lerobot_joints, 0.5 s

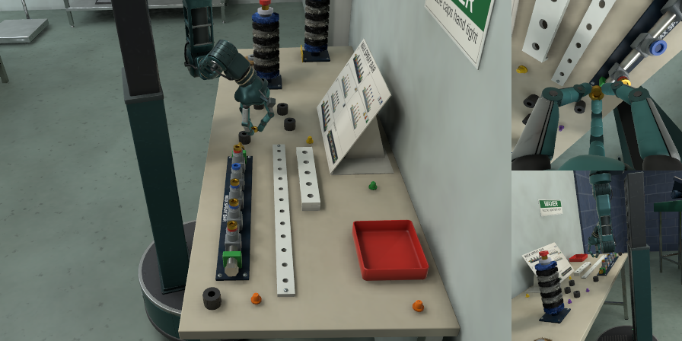R joints 83 -14 136 41 -105 123, 176 -200 147, 1 1 -100, -99 15 -1, 19, tips 0 -18 152, 15 9 152, -15 9 152. Torso joints 773. Base. Camera -112 -1436 895, 19 79 -58, 97 -25 -3
{"j1.pos": 83.0, "j2.pos": -13.9, "j3.pos": 135.9, "j4.pos": 40.5, "j5.pos": -104.9, "j6.pos": 122.9, "grip.pos": 13, "thumb_x.pos": 0.0, "thumb_y.pos": -18.1, "thumb_z.pos": 151.9, "index_x.pos": 15.2, "index_y.pos": 8.7, "index_z.pos": 151.7, "middle_x.pos": -15.0, "middle_y.pos": 8.6, "middle_z.pos": 152.2, "t1.pos": 773.5, "forward.pos": 0.0, "left.pos": 0.0, "turn_left.pos": 0.0}

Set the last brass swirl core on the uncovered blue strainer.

{"j1.pos": 98.9, "j2.pos": -0.7, "j3.pos": 123.8, "j4.pos": 41.3, "j5.pos": -108.2, "j6.pos": 120.0, "grip.pos": 3, "thumb_x.pos": 0.0, "thumb_y.pos": -7.9, "thumb_z.pos": 146.7, "index_x.pos": 4.2, "index_y.pos": 0.8, "index_z.pos": 145.7, "middle_x.pos": -2.2, "middle_y.pos": -0.2, "middle_z.pos": 144.4, "t1.pos": 773.5, "forward.pos": 0.0, "left.pos": 0.0, "turn_left.pos": 0.0}
